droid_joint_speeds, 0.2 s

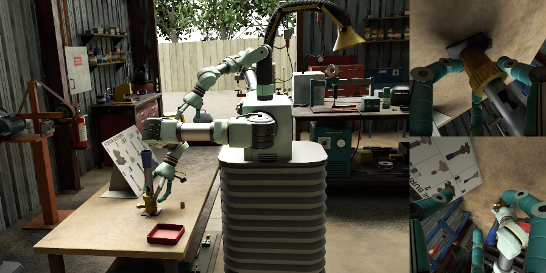R joints -15 125 34 138 -100 61 101, 414 -249 325, 52 17 -84, -62 75 -23, 81, tips 0 -49 147, 42 24 147, -42 24 147. L joints 93 0 -114 100 -150 117 171, 488 34 65, 39 42 -82, -35 89 29, 58, tips 0 41 147, 28 -16 146, -33 -21 147. Torso joints 407. Base. Camera 23 1475 653, 16 -96 -22, -99 -15 -5

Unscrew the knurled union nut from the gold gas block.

[0.02, 0.00, 0.00, -0.01, 0.03, 0.01, -0.03, 0.43, 0.000, 0.000, 0.000, 0.000, 0.000, 0.000, 0.000, 0.000, 0.000, -0.15, -0.25, 0.20, -0.99, 0.24, 0.55, 0.17, 0.80, 0.000, -0.041, -0.015, -0.054, 0.034, -0.020, 0.053, 0.030, -0.020, -0.008, 0.000, 0.000, 0.00]
